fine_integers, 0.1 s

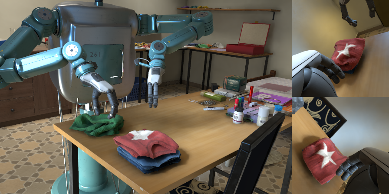R 494 -153 128, 8 4 -100, 92 39 9, 46, tips 15 17 124, 21 77 126, 4 77 125. L 450 67 122, 7 -4 -100, -84 54 -9, 44, tips 15 -17 124, 21 -76 125, 4 -77 125. Base. Camera 1288 -515 440, -80 53 -28, 54 84 4
49439,-15287,12778,17108,25790,1126,4577,1503,1653,12449,2126,7721,12575,389,7738,12537,44987,6653,12235,-14809,27192,-1150,4419,1461,-1727,12434,2121,-7638,12548,400,-7654,12524,0,0,0

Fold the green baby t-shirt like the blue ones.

49400,-15034,12661,16173,26462,1124,4911,1507,1528,12449,2125,7897,12576,389,7911,12536,44974,6855,12240,-15091,26966,-1273,4450,1477,-1728,12435,2116,-7628,12547,405,-7621,12518,-2,9,0
